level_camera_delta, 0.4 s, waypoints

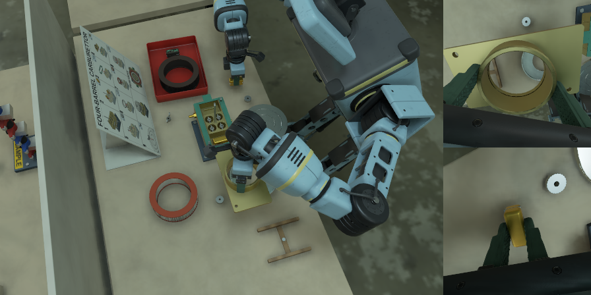R 45 1182 928, 1 100 0, 12 -1 -99, 21. L 49 960 447, 0 100 0, 11 0 99, 96. Base. Camera 1236, -1 88 48, 100 1 0

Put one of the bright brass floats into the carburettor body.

R437396392500487501481 L500499500500500500489 B500500500
